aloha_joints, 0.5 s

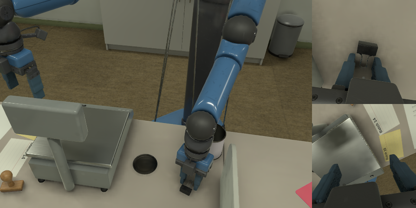R joints 1 58 37 0 -95 -1, 728 -222 273, 0 0 -100, 0 -100 0, 94. L joints 3 29 43 0 -67 -4, 601 240 13, 9 0 -100, -2 -100 0, 34. Torso joints 750. Camera 1083 389 741, -66 -37 -65, -49 87 1
[0.050, 0.515, 0.749, 0.007, -1.177, -0.073, 0.36, 0.010, 1.019, 0.638, 0.000, -1.657, -0.010, 1.00, 0.750]

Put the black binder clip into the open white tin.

[0.050, 0.515, 0.748, 0.007, -1.176, -0.073, 0.00, 0.010, 1.020, 0.636, 0.000, -1.656, -0.010, 1.00, 0.750]
